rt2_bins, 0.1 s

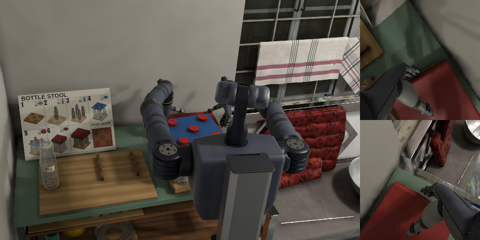R 753 -106 94, 19 63 -75, 13 -78 -62, 96, tips 15 -12 123, 21 106 124, 4 106 125, -12 107 122, -28 104 102. L 739 104 98, 20 -69 -70, 6 -70 71, 96, tips 15 12 123, 21 -106 124, 4 -106 125, -12 -107 122, -28 -104 102. Base. Camera -1090 390 1255, 84 -14 -53, -14 -99 5

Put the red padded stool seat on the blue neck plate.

0 127 128 122 128 128 128 0 128 128 128 128 128 128 128 128 128 128 128 128 128 128 128 128 128 123 128 128 128 0 128 128 128 128 128 128 128 128 128 128 128 128 128 128 128 128 128 128
